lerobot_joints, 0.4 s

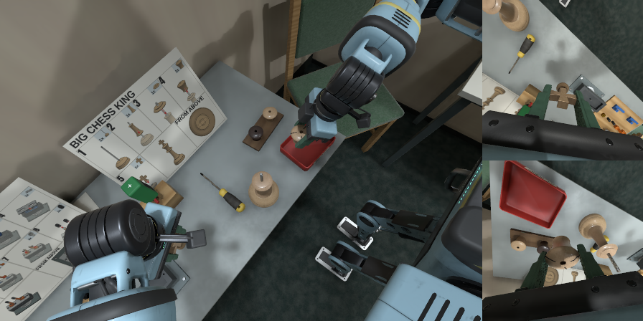R joints 108 19 -90 116 -110 80 -119, 422 19 204, 28 22 -94, -61 79 0, 50. L joints -30 115 53 103 104 -87 59, 458 407 278, 0 1 -100, -45 89 1, 39. Torso joints 454. Base. Camera 297 295 762, 33 -21 -92, -75 -65 -12
{"right_j1.pos": 108.3, "right_j2.pos": 19.4, "right_j3.pos": -89.9, "right_j4.pos": 116.1, "right_j5.pos": -110.1, "right_j6.pos": 79.9, "right_j7.pos": -119.3, "right_grip.pos": 46, "left_j1.pos": -30.2, "left_j2.pos": 114.7, "left_j3.pos": 53.1, "left_j4.pos": 103.1, "left_j5.pos": 104.3, "left_j6.pos": -86.6, "left_j7.pos": 59.0, "left_grip.pos": 35, "t1.pos": 454.3, "forward.pos": 0.0, "left.pos": 0.0, "turn_left.pos": 0.0}

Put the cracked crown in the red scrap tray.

{"right_j1.pos": 101.1, "right_j2.pos": 27.6, "right_j3.pos": -96.2, "right_j4.pos": 120.9, "right_j5.pos": -121.1, "right_j6.pos": 76.1, "right_j7.pos": -114.8, "right_grip.pos": 33, "left_j1.pos": -30.2, "left_j2.pos": 114.7, "left_j3.pos": 53.1, "left_j4.pos": 103.1, "left_j5.pos": 104.3, "left_j6.pos": -86.6, "left_j7.pos": 59.0, "left_grip.pos": 22, "t1.pos": 454.4, "forward.pos": 0.0, "left.pos": -0.1, "turn_left.pos": 0.0}
